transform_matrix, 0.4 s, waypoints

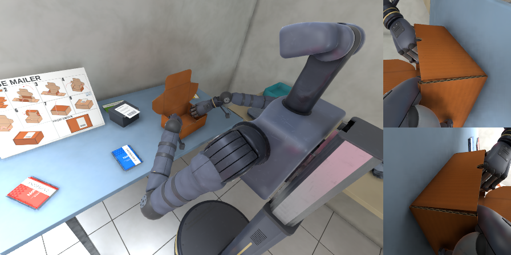R 554 -136 32, 69 5 -72, -11 99 -4, 7, tips 13 36 123, 21 57 124, 5 58 124, -13 57 121, -27 57 109. L 527 73 40, 72 10 -69, -15 99 -1, 4, tips 9 -39 121, 20 -58 124, 4 -59 123, -13 -59 121, -28 -62 110. Base. Camera -71 521 703, 52 -55 -65, -62 -77 15
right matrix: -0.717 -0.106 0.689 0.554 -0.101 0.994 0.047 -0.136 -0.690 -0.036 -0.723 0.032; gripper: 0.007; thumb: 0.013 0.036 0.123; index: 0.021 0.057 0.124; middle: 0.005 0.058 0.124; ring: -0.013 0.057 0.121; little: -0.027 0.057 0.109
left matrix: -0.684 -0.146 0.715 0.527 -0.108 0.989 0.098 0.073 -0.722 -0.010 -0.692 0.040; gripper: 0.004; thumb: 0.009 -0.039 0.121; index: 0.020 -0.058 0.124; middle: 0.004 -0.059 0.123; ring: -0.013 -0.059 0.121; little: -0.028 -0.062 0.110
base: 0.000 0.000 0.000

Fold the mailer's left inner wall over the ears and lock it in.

right matrix: -0.703 -0.124 0.701 0.556 -0.109 0.992 0.066 -0.138 -0.703 -0.030 -0.710 0.019; gripper: 0.000; thumb: 0.016 0.044 0.121; index: 0.021 0.055 0.123; middle: 0.004 0.057 0.124; ring: -0.012 0.057 0.121
left matrix: -0.685 -0.137 0.715 0.531 -0.093 0.991 0.100 0.074 -0.722 0.002 -0.692 0.016; gripper: 0.000; thumb: 0.017 -0.053 0.116; index: 0.020 -0.053 0.121; middle: 0.004 -0.058 0.123; ring: -0.012 -0.055 0.120
base: 0.000 0.000 -0.001
